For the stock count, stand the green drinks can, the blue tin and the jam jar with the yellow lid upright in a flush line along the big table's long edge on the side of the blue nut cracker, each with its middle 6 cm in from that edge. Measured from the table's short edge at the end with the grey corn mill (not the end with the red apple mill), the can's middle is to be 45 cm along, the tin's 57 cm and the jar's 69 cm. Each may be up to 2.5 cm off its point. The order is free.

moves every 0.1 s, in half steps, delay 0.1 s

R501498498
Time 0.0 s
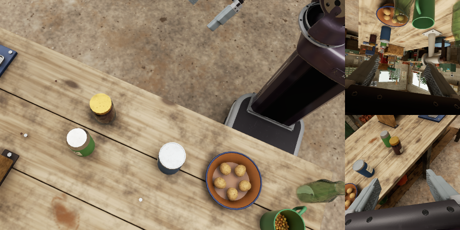C570 R531656382433562458455511588094e576553399 L623654271414550495503495400094e675557278

R487506488501500498500
R463516470504498498500
R443524453505498496500 L501498498
R433530443508498493500
R428532439509496492500
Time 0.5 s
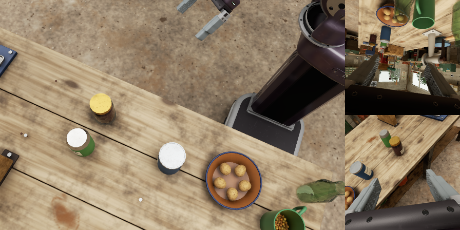C570 R520661374436565459454510588094e566556391 L623654271414550495503494400094e675557278

R428532439510496493500
R430534440512496491500
R430534440512494491500
R430534440512494491500
R431534442512496491500
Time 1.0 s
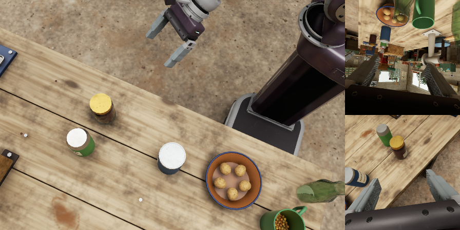C570 R500671358444574463450505586094e551562375 L623654271414550495503494400094e675557278

R431536442512496491500
R430538443512496491500
R432538444512496491500
R432540444509496492500
R440542450506496495500
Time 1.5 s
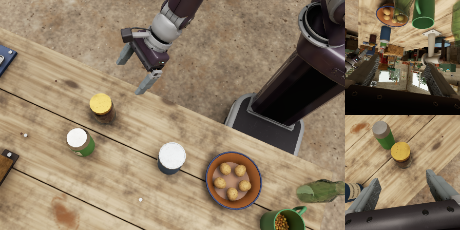C570 R481682343453583469447501585094e538572362 L623654271414550495503495400094e675557278

R450542460505498496500
R466530475504498498500
hold
hold
R503496502
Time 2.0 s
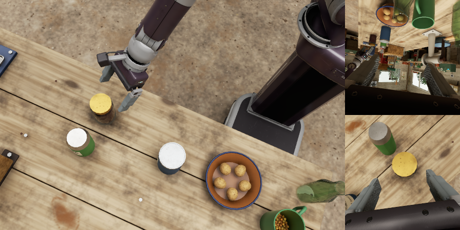C570 R473688337455584471445500584094e532580357 L623654271414550495503495400094e675557278

R502498501
R498504499
R485526494
R471548489
R464564485
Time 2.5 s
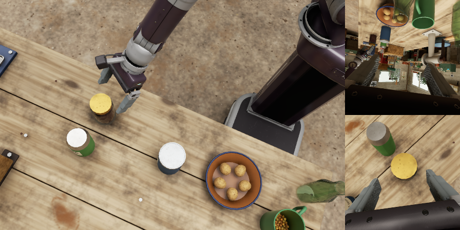C570 R470694336455585471445500584094e529586356 L623654271414550495503495400094e675557278

R461566481
R468558483
R476546485
R484532488
R489522492
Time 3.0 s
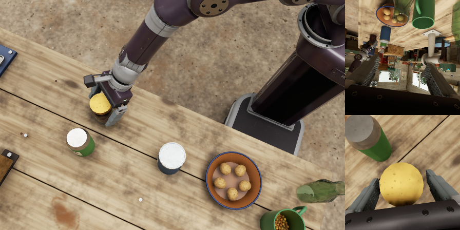C570 R461709331455585471445500584094e524602353 L622654271414550495503495400094e675557278

R492510497
hold
hold
hold
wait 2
R504494501
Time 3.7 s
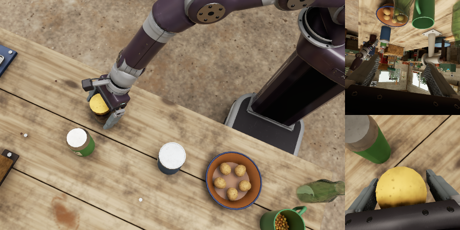C570 R460711331455584471445500584094e524605353 L622654271414550495503495400094e675557278

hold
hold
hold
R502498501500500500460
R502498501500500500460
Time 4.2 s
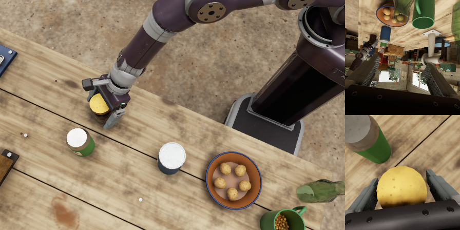C570 R460710331455584471445500584074e524604353 L622654271414550495503495400094e675557278

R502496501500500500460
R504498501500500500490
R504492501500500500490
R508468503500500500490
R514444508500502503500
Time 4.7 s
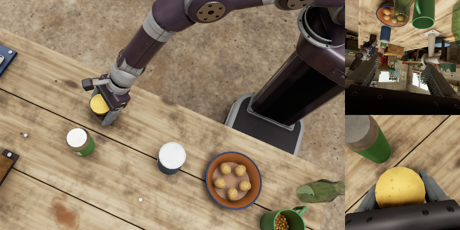C570 R461707332455585471446500584069e524602353 L622654271414550495503495400094e675557278

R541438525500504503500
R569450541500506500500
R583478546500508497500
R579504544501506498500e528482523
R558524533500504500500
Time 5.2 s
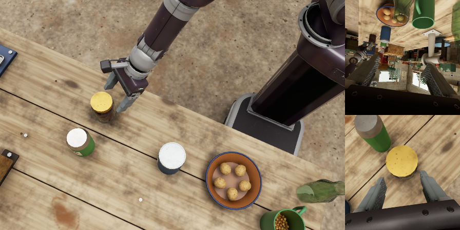C570 R476700340453584473450500587070e533589358 L623654271414550495503495400094e675557278

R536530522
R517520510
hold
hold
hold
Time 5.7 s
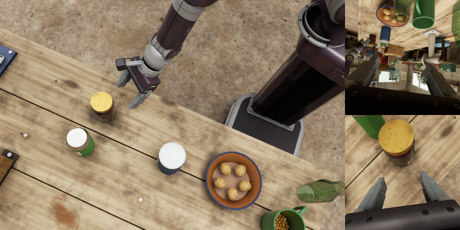C570 R481704343453584473451500587059e533592360 L622654271414550495503495400094e675557278

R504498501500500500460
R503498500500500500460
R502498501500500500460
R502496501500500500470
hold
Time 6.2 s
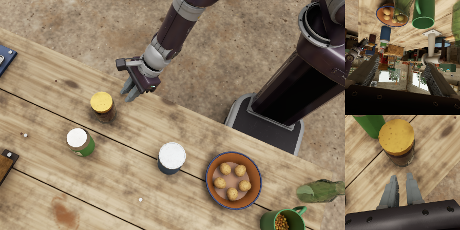C570 R481704343453584473451500587005e533592360 L622654271414550495503495400094e675557278

hold
R503498500500500500540
R502498501500500500540
R502498501500500500540
R502496501500500500540
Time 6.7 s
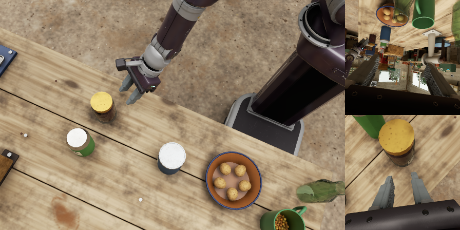C570 R481704343453584473451500587046e533592360 L622654271414550495503495400094e675557278

R503496500500500500540
R503496500500500500519
hold
R503498502
R498500499
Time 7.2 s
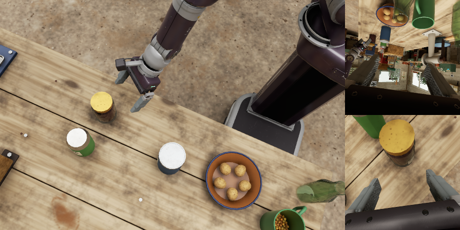C570 R481704343454585473451500587094e533592360 L622654271414550495503495400094e675557278

R478504489499498502500
R456510475499494502500
R444516468500494500500
R438518466500496500500
R445514470
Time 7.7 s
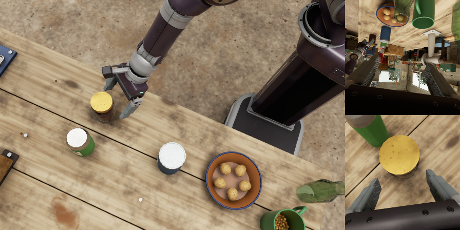C570 R469708337455584472448500585094e528599356 L622654271414550495503495400094e675557278

R456510475
R466504482
R476504489
R488500493
R497498498
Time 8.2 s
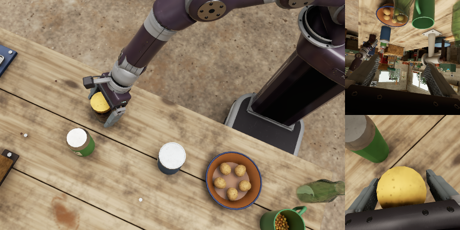C570 R460710332455585472447500585094e524604353 L622654271414550495503495400094e675557278

hold
hold
R503498502502500501460
R502498501502500501460
R502496501500500500460
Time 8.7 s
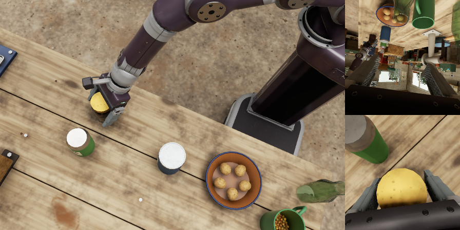C570 R460710332454584472447499585069e524604353 L622654271414550495503495400094e675557278

R504496501500500500490
R504484501500500500490
R508460503499500502490
R522440514
R553440529500502500500
